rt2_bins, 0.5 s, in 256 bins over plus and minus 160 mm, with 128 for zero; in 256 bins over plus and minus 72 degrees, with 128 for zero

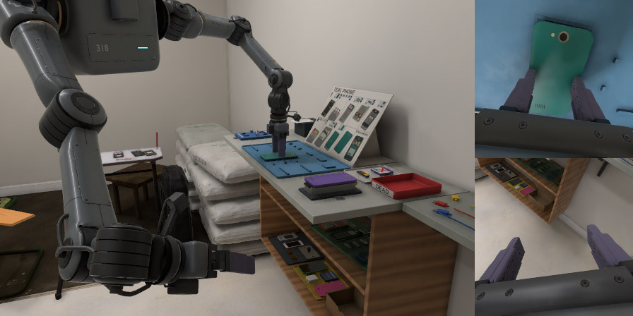R 592 -242 59, 14 84 -52, 92 8 37, 94. L 272 556 31, 0 0 -100, 77 -64 0, 53. Base. Camera 918 -653 412, -55 78 -28, 82 57 -3

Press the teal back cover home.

0 128 128 128 128 128 128 0 127 127 120 128 128 128 141 128 128 128
